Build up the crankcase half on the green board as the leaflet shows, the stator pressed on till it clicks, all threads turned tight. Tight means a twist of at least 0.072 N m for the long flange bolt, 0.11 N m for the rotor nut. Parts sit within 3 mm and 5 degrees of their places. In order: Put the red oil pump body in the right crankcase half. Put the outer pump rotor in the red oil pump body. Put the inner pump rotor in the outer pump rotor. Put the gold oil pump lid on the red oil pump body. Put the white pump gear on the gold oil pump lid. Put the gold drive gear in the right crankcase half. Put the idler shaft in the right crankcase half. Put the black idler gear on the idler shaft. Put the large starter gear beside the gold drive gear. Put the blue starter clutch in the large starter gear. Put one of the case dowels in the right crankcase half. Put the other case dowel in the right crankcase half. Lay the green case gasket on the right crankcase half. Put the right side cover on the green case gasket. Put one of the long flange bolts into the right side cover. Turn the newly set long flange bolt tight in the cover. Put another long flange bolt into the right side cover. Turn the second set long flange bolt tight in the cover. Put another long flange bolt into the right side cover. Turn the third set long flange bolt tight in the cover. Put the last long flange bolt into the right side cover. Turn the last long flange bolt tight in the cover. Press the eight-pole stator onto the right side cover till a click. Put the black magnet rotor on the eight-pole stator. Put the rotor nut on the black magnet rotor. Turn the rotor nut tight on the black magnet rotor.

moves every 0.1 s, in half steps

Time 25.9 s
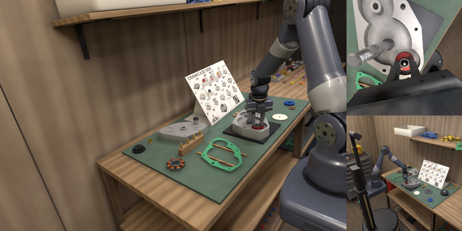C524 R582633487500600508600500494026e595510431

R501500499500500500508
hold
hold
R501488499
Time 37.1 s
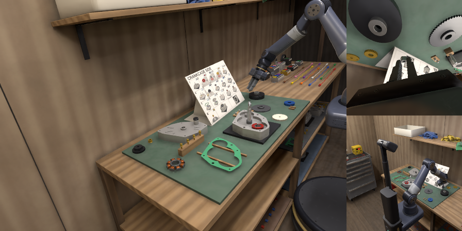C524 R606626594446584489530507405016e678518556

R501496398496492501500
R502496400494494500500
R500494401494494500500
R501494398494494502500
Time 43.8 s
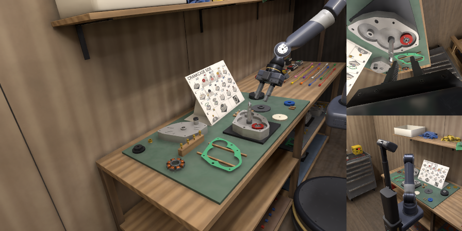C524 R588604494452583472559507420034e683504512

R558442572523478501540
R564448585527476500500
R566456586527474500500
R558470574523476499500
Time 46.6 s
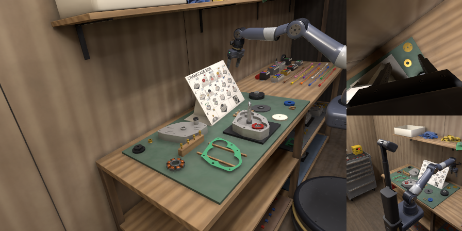C524 R589599641480595523585506552074e662540567

R487548533506494498500
R488554529506494498500
R490554525504494499500
R492556521504496499500
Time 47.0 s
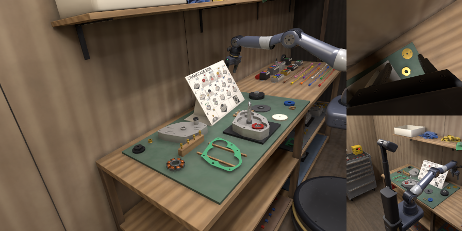C524 R587610647481595525583503556074e657552572

R495558518503496497500
R495558515501496499500
R496560511
R498560507
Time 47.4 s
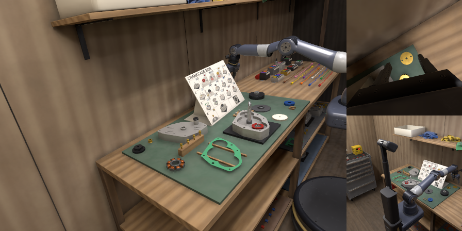C524 R585625650481595525582501557074e655562575

R501560504501498499500
R501558501
R500550500
R501536499
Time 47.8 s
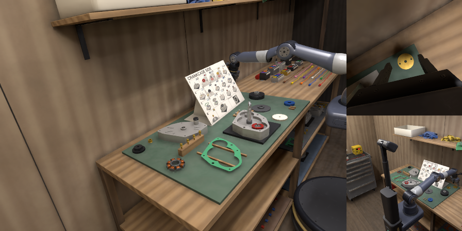C524 R585636651482595526581500558074e654568576

hold
R501500499
hold
hold
hold
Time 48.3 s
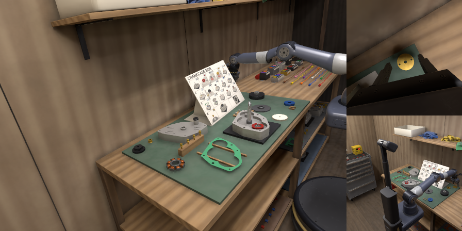C524 R585638651482595526581500558074e654569576

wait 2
R503496497
hold
R501498499
hold
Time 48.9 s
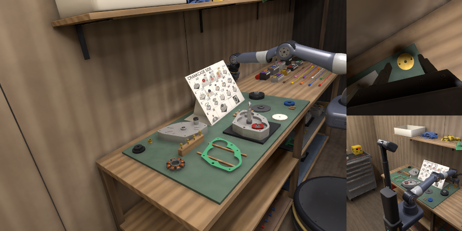C524 R585638651482595526581500558074e654568576

R501502499
R501516499
R501530499
R501532499
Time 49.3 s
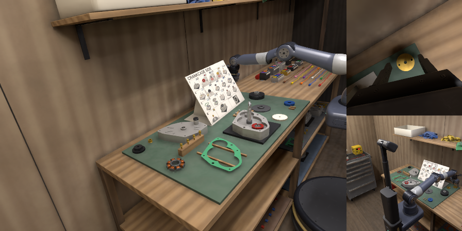C524 R585642651482595526581500558074e654570577

R501524499
R501512499
hold
hold
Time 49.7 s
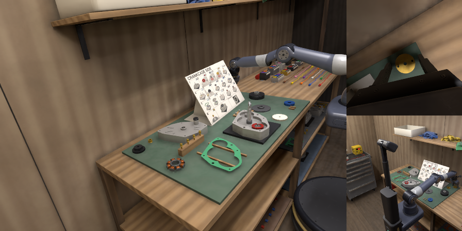C524 R584645651482595526581500558074e653572577

R503498500500500500473
hold
hold
hold
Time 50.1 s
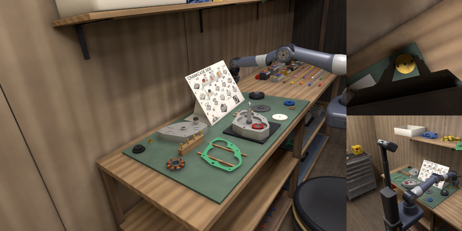C524 R585645651482595526581500558056e653572577

hold
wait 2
R501498499501500501493
R501498499501500501504
hold
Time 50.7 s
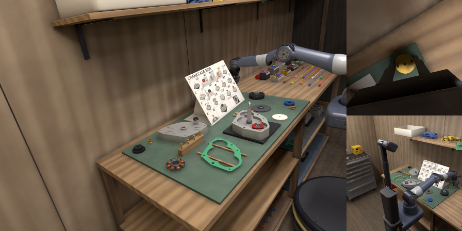C524 R585645651481595526581500558053e654571577

hold
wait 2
R501478499
R501456499
R503442497
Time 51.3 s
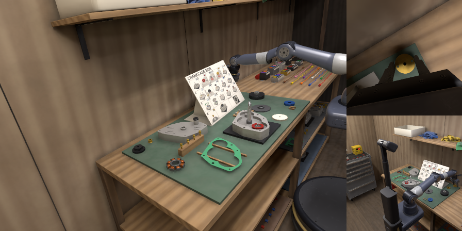C524 R585639651481595526581500558053e654569576

R503440497
R504440496
R505442493
R506442489
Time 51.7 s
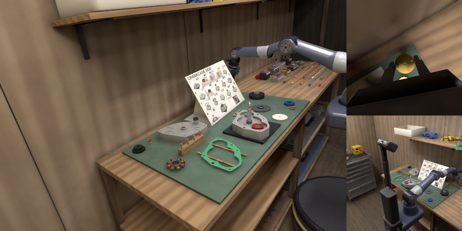C524 R585627650481595526581500558053e655562575

R507442486
R508444485
R511446482
R511446479
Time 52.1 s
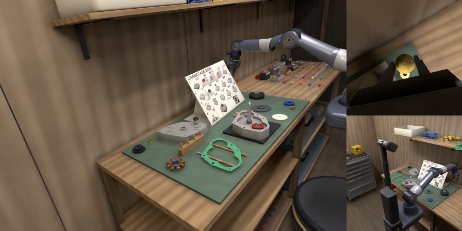C524 R586616647481595526581500558053e657552572

R512446474
R513450470
R516452467
R521454460
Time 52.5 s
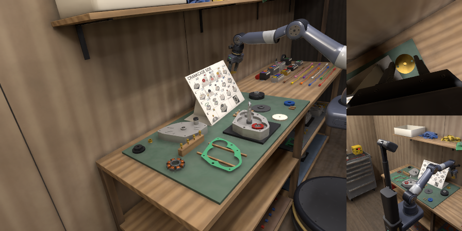C524 R590604640481595526581500558053e661541567

R524456452
R533454431499498499500
R540454409
R546462395
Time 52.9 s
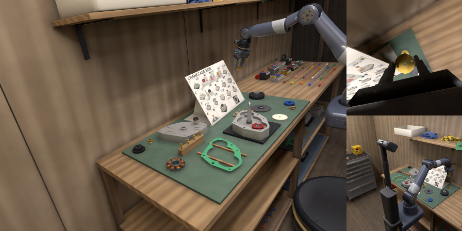C524 R596596626481595526581500559053e668524556

R551476391
R547490397
R541498408499498501500
R534502424
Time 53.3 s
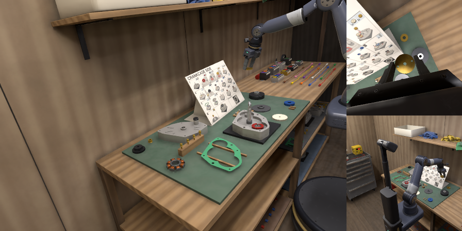C524 R607594601480595526580501560053e680510540

R531504432
R533508420499500499500
R537510400499498499500
R535508386
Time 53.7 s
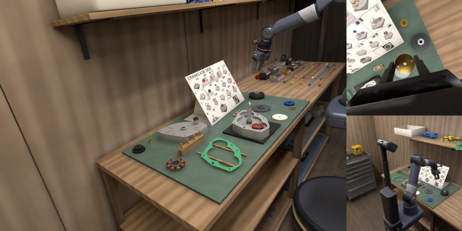C524 R614596582480595525580500560053e688504530

R531510379
R525512377500498500500
R515514378
R503514377497498500500
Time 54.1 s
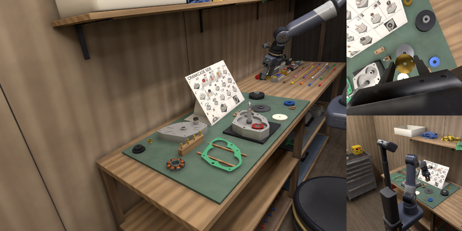C524 R618599555480595526579500561053e698500519

R492514379497498500500
R478516378
R463516380499498499500
R450516386
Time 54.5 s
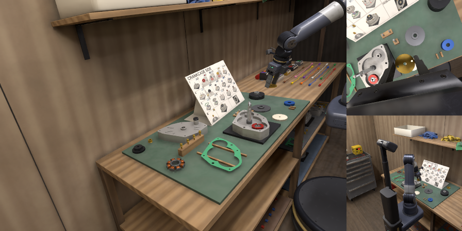C524 R613602529481595525578500562053e695500514

R440516393499498501500
R430516397499496501500
R425516401
R426522405
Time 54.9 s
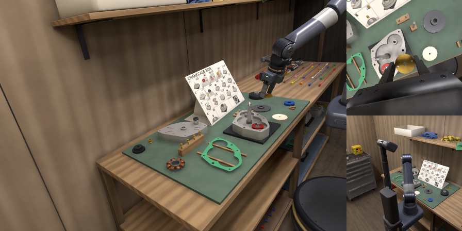C524 R598606506480595524577500563053e681505507

R429526411499498501500
R442532426
R459534448
R471534464
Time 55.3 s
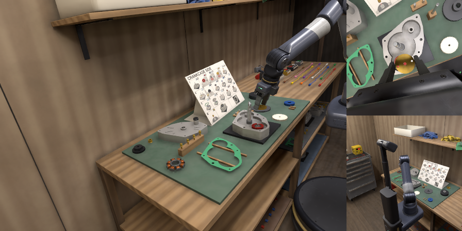C524 R586613491480595524577500564053e668513499

R478536472
R486540481500498500500
R491542487
R496540493
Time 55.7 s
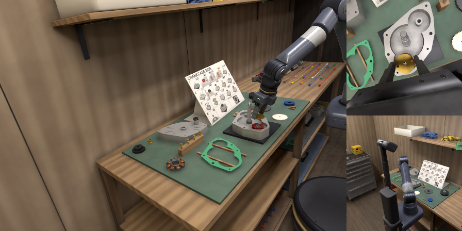C524 R583622487480595524577500564053e661518495

R497534497
R500522500
hold
hold
hold
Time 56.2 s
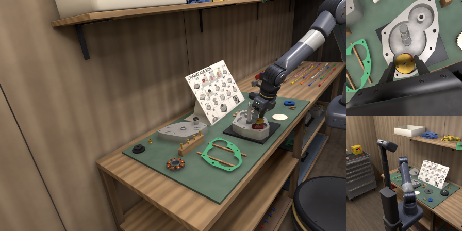C524 R582626487480595524576500564053e658520494

hold
hold
R501498501
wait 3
R503508503
R503516503
R503518503
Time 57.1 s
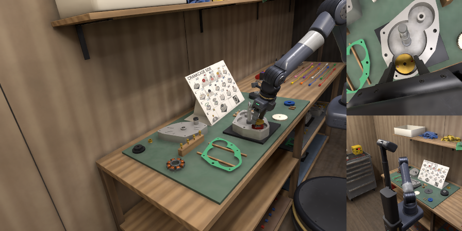C524 R582628487480595524576500564053e658521494

R503516500
R503516500
R501516501
R501510501
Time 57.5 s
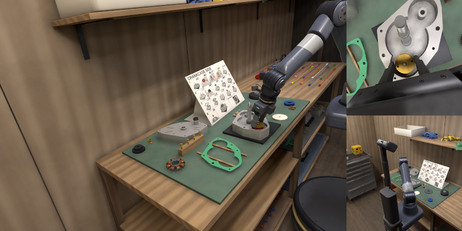C524 R583632487479595524576500564053e656523493

hold
hold
R503500500500500500510
R503500500500500500505
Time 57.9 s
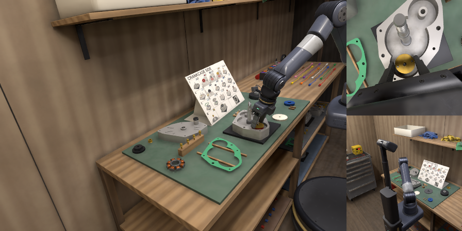C524 R583633487480595524576500564057e656523493

hold
R501498501
R501484501
R501464501
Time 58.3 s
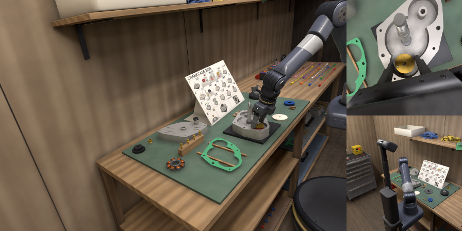C524 R583632487480595524576500564058e656522494

R509450508497500500538
R523446520496500498500
R543458537495500494500
R563480553491498490500
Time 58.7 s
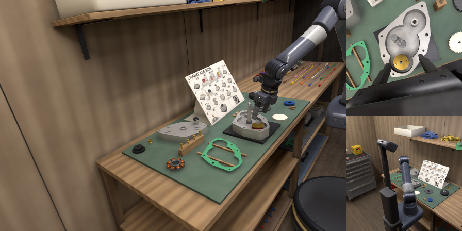C524 R587622491481596521576501565082e663516498

R578500567487498488500
R586512573487498488500
R589518573487498488500
R590520575487496488500
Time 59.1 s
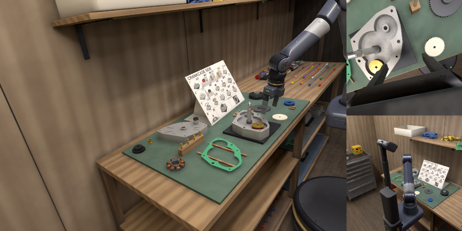C524 R605624507490599511575500566096e673509508

R584520570487496488500
R575524564488498489500
R563532553491500490500
R547538538493500493500
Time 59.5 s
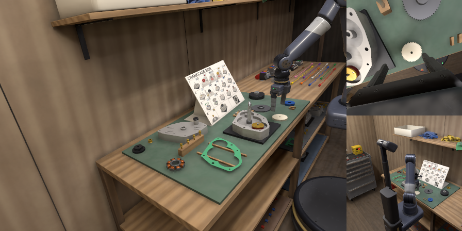C524 R620628520496600502574501567096e677506516

R528542523
R513540512499498499500
R507530505
hold
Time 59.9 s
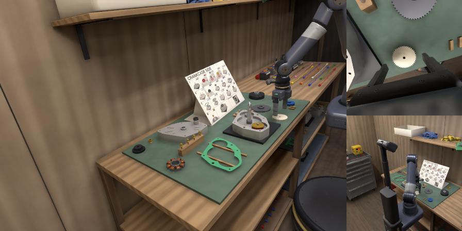C524 R625638524499600500573501568096e672509518

hold
hold
R501500501
R501502501
R501518499
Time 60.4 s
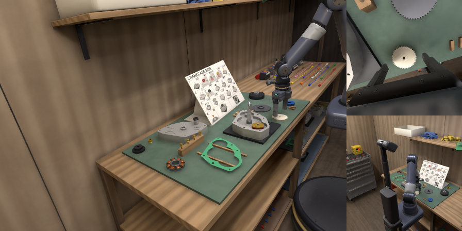C524 R625638524499600500573501568096e671509518

R501534499
R501536499
R503528500
R503514500
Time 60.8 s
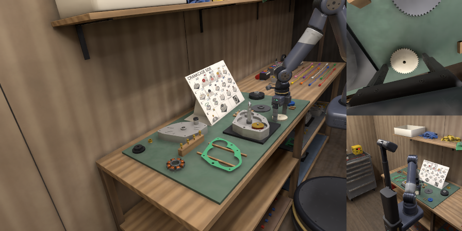C524 R625645524499600500573500568096e665513519

hold
hold
R501498501500500500473
hold
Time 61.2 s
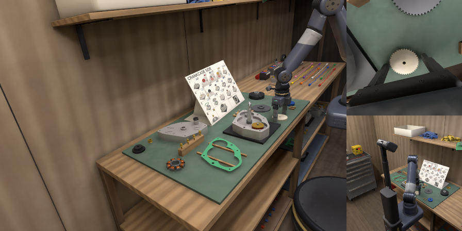C524 R625646524499600500573500568088e665513519

hold
hold
hold
hold
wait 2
